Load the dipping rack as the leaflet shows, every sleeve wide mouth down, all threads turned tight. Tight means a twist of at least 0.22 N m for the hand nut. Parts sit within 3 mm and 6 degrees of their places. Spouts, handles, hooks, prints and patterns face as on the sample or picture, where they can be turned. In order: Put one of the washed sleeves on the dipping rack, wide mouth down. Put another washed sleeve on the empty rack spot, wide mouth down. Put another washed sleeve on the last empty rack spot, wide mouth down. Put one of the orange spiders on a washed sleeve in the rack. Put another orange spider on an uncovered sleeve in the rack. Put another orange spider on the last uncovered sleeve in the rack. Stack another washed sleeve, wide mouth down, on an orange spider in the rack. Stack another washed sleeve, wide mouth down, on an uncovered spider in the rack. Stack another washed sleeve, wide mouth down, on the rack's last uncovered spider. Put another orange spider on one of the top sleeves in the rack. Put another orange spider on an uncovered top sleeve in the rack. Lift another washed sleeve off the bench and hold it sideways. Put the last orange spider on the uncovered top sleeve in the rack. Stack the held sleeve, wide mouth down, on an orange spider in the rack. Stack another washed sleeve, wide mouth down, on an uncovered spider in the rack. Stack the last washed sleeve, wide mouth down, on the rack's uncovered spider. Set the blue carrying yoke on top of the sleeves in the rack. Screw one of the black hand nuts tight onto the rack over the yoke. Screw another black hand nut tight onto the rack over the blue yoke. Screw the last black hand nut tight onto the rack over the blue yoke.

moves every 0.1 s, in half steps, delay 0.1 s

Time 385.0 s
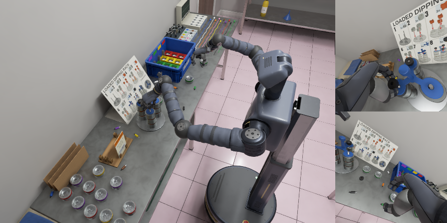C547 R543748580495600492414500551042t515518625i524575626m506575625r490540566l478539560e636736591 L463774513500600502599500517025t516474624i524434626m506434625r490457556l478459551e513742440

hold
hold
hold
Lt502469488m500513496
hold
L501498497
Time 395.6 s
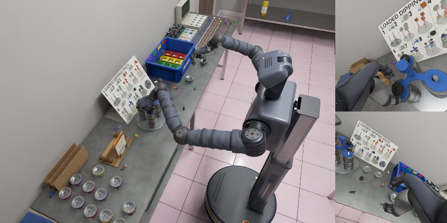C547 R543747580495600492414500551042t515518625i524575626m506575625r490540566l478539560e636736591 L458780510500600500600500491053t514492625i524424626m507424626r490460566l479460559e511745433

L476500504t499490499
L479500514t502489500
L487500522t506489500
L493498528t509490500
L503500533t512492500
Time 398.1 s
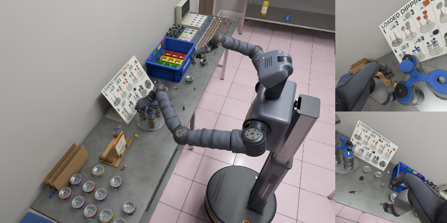C547 R543748580495600492414500551042t515518625i524575626m506575625r490540566l478539560e636736591 L455780509500600500600500491037t510477624i524424626m507424626r490460566l479460559e511744432

L491500510t507499500
L491500510t508500500
L494500513t509500500
L495500517t509501500
L499500520t510501501
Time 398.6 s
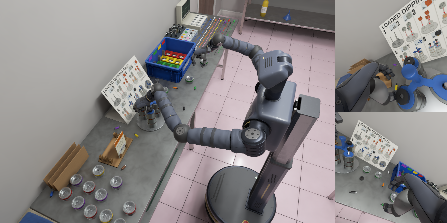C547 R543747580495600492414500551042t515518625i524575626m506575625r490540566l478539560e636736591 L453780510500600500600500491038t511478623i524424626m507424626r490460566l479460559e511743434

L501500521t511502501
L502500499500500500500t511503501
Lt511506501
Lt507509501
L508504504t503510501
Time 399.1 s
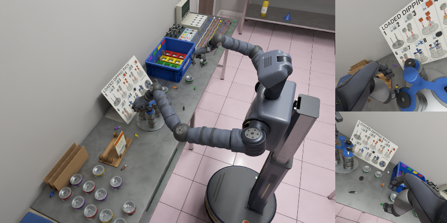C547 R543748580495600492414500551042t515518625i524575626m506575625r490540566l478539560e636736591 L451779510500600500600500491035t520475624i524424626m507424626r490460566l479460559e511742435

Lt502512501
R501500502 L508504505t501513501
L510496505t500514501
L510480503t499515501
L510472503t498516501
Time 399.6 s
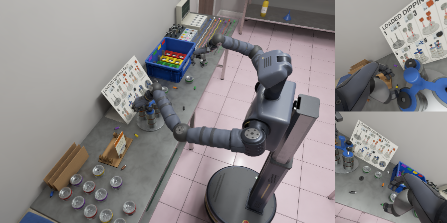C547 R543748580496600492414500551042t515518625i524575626m506575625r490540566l478539560e636736591 L451778510500600500600500491038t519478624i524424626m507424626r490460566l479460559e511741435

L510480505t498515501
hold
L503500503t498500500
Lt498492500
L497500499t499491500
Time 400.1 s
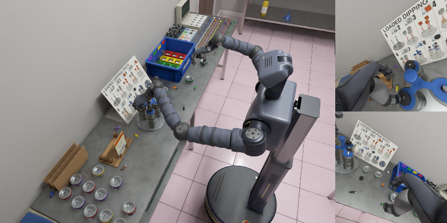C547 R543748580495600492414500551042t515518625i524575626m506575625r490540566l478539560e636736591 L452775511500600500600500491050t516490625i524424626m507424626r490460566l479460559e511741435

L501500497500494500500
L508498499500484500500
L514500503500476500500
L517500507500470500500
L519500506498466501500
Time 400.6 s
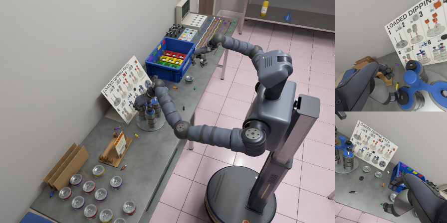C547 R543748580495600492414500551042t515518625i524575626m506575625r490540566l478539560e636736591 L454776511500600500600500504043t516482625i524424626m507424626r490460566l479460559e512740438

R502500499 L520500503498464501500
L520502503500462500500
L520502503500462500500e517484534
L520502503500464500500e513474536
L518502502498464501500t499500500e517474536
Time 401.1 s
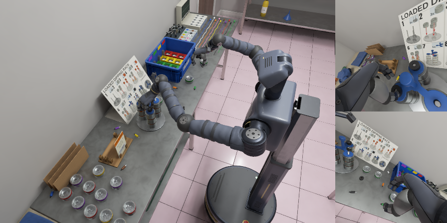C547 R543748580495600492414500551042t515518625i524575626m506575625r490540566l478539560e636736591 L459776512500600500593500538042t515481625i524424626m507424626r490460566l479460559e516738447

L516502503498468501500e519478536
L514502503500474500500t500499500i499502500m500501500e517482530
L509510501500482500500t500494500i499507500m500506500e512484521
L504522499e505494509
L502522499t500494500i500507500m500506500
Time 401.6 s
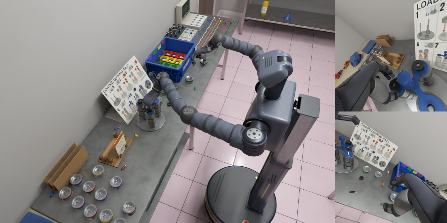C547 R543748580495600492414500551042t515518625i524575626m506575625r490540566l478539560e636736591 L463777513500600500581501559035t515478625i523429626m507428626r490460566l479460559e520733455

L499512498t500499500i500507500m500506500
Li500507500m500506500e497494497
Lt500496499i500502499m500501499
L503502501499508498500t501482496i499506498m499505498r500500499l500500499e493492488
L503500501500518500500t502470491i498511496m499509496r500500497l500500497e480486475
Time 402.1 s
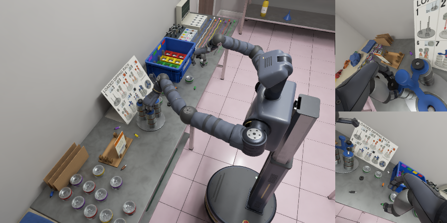C547 R543748580495600492414500551042t515518625i524575626m506575625r490540566l478539560e636736591 L463780513500600500582500558029t515477625i524434626m507433625r490460566l479460559e520732455

L500500500500532500500t503467488i498517494m499514494
L499500498502548499500r500500497l501500498
L499500498501558497500t502468488i498518494m500515494r500500497l501499498
L499500498500560500500l501499498
L499500498500560500500t501468488r500500497l500500498
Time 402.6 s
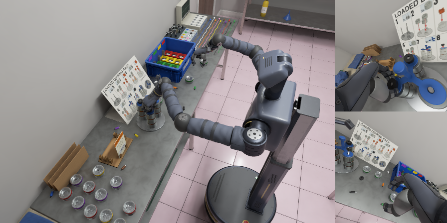C547 R543748580495600492414500551042t515518625i524575626m506575625r490540566l478539560e636736591 L463780513500600500597500522025t517474625i524434626m506433625r490460561l479460555e512731442

L497500499500560500500l500500498
L497500499502554499500t500468488r500499497l500500498
L499500498502544499500
L499500498500528500500l500499498
L498500501500512500500r500499499
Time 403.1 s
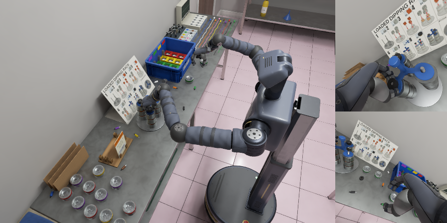C547 R543748580495600492414500551042t515518625i524575626m506575625r490540566l478539560e636736591 L463780513500600500597500475025t518474625i524434626m507434625r490459558l479460552e507733428

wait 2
Lt498468488r499499499
hold
L499500498500500500500t498477493i498512497m499510497
L499500498500492500500t499493498i499504499m500503499r501500500
L499500498500484500500t500501500i500499500m500499500
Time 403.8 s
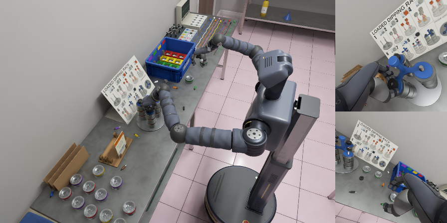C547 R543748580495600492414500551042t515518625i524575626m506575625r490540566l478539560e636736591 L463780513500600500596500473026t517474625i524434626m507434625r490458556l478459551e507733427

L500500500500474500500t500502500i500498500m500498500
L500500500500460500500t501503500i500497500m500497500
L500500500500438500500t501504500i500496500m500496500r500501501l500500501
L500500500498420501500t499505500i500494500m500494500r499501502l500501501e532492584
L501500504498416501500t498503500m500496500r499501506l500502505
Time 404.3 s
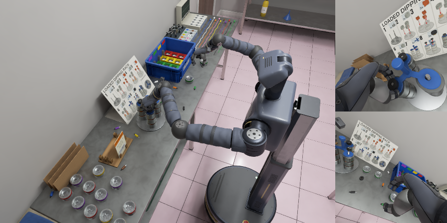C547 R543748580495600492414500551042t515518625i524575626m506575625r490540566l478539560e636736591 L463780512501600500599499514036t518480625i524429626m507429625r491458557l478459551e512733440

L501498504498420501500t498501500l500501504
R500500500 L502498499500446500500
L501498497500478500500t499499500r500500502l500500502
L499500496r500500502
Lr500500502l501500502
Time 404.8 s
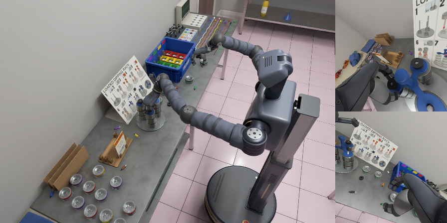C547 R543748580495600492414500551042t515518625i524575626m506575625r490540566l478539560e636736591 L463780513501600500581500559041t515481625i524425626m507426625r490459563l478460556e520731455

Lt500496500i500504500m500503500r500501503l501501503
L503500501t500494500i500507500m500505500
L504498501499502503500t500494500i500507500m500505500r500500501
L504498499t500494500i500507500m500505500
Lt500494500i500502500m500505500
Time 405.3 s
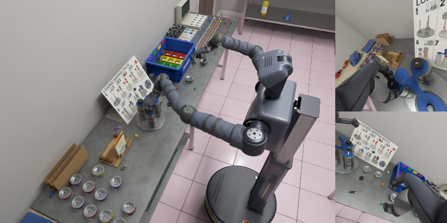C547 R543748580495600492414500551042t515518625i524575626m506575625r490540566l478539560e636736591 L463780513499600500582501558030t515476625i524431626m507431625r490460566l479461560e519731454

Lt500499499i499502499m500503500
L502500499499502498500t500488497i498508498m500504498r500500499l500500499
L502500499500510500500t501477493i498514496m499509496r500500497l501500498
L500500500500518500500t502469489i498519495m499514494l501500497
L500500500500534500500t503469488i497519494m499514494r500500497
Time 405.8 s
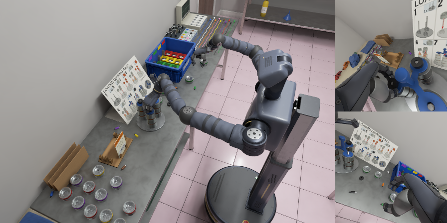C547 R543748580495600492414500551042t515518625i524575626m506575625r490540566l478539560e636736591 L463780513499600499584501554026t516473624i524432626m506433625r490460564l479461558e518732451

L500498500500552500500t502469488i497518494r500500497l501500497e464500436
L500498500502560499500r500500497
L499498503501560497500t499470488i498519494r500500497l500499498
L499498504500560500500r500500497l500500498
L501498504500560500500
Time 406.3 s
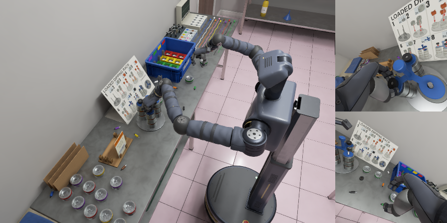C547 R543748580495600492414500551042t515518625i524575626m506575625r490540566l478539560e636736591 L463780512500600499599500514024t519473624i524433626m505434625r490460560l479461555e511733438

L501498504500554500500t497470488m501512495r500499498l500499498e484498455
L502498506502542499500
L502498506502526499500
Lt496470488r499499499l500499499
hold
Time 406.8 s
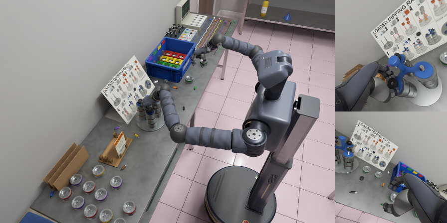C547 R543748580495600492414500551042t515518625i524575626m506575625r490540566l478539560e636736591 L463780512500600499596500474024t519473624i525433626m505434625r490459558l479460552e507733427

hold
L501500502500500500500t495470488r500499499l500499499
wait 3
L500500500500500500500
Lt494470488r500499500
hold
hold
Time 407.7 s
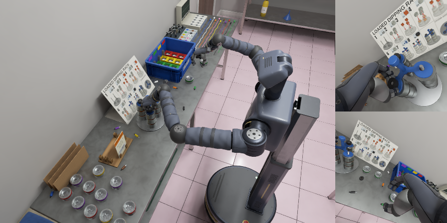C547 R543748580495600492414500551042t515518625i524575626m506575625r490540566l478539560e636736591 L463780512499600500596501474024t518473624i525433626m505434625r490457556l478458551e507733427

hold
L501498504500496500500t496483495i498510497m500507498
L501498504500486500500t500498500i500501500m500501500
L501498502500476500500t500501500i500499500m500499500
L502498499500464500500t501502500i500497500m500498500
